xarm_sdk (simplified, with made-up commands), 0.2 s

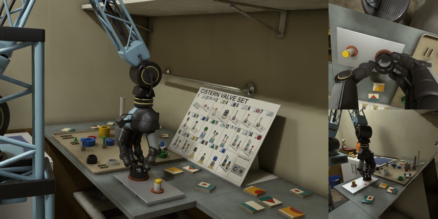R 168 -465 70, 0 0 -100, 94 35 0, 51, tips 0 -34 175, 30 27 177, 0 40 178, -30 27 177. Base. Camera -818 -86 447, 89 -41 -19, -40 -91 6
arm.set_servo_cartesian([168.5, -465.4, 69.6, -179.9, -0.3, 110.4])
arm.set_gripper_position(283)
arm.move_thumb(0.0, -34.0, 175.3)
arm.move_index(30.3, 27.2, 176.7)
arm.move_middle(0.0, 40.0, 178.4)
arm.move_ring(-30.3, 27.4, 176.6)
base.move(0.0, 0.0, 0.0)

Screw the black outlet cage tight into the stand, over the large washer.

arm.set_servo_cartesian([169.3, -463.4, 69.5, -179.9, -0.3, 85.4])
arm.set_gripper_position(202)
arm.move_thumb(0.0, -21.7, 172.3)
arm.move_index(30.3, 24.7, 176.2)
arm.move_middle(0.0, 26.7, 176.4)
arm.move_ring(-30.3, 25.1, 176.1)
